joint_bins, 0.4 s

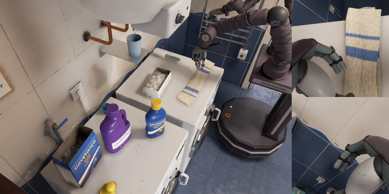R joints -24 16 -7 129 -107 25 108, 599 -80 1016, 16 0 -99, 99 0 16, 40, tips 15 14 139, 24 70 141, 6 70 141, -9 32 70, -22 32 63. L joints 19 16 13 112 -24 42 -43, 510 356 938, -21 37 -90, -60 68 42, 48, tips 15 -11 140, 24 -74 141, 6 -74 141, -9 -32 70, -22 -32 63. Torso joints 507. Camera 244 1578 1899, 34 -59 -73, -87 -50 0

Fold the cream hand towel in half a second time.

128 127 128 128 128 127 127 91 128 128 128 128 128 128 128 128 128 128 128 128 128 128 128 101 140 138 146 107 131 129 109 128 128 128 128 128 128 128 128 128 128 128 128 128 128 128 128
